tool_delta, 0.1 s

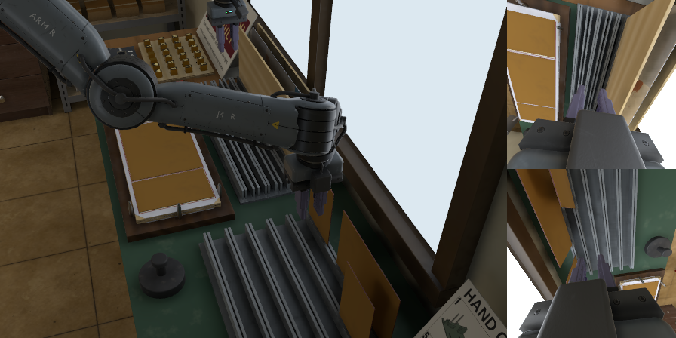R 108 775 825, 0 100 0, -96 0 -30, 24. L -69 774 1469, 0 100 0, 95 0 31, 27. Base. Camera 1021, 0 64 77, 100 0 0

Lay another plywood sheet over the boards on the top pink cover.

R500500500500500500500 L501500500500500500500 B535460500
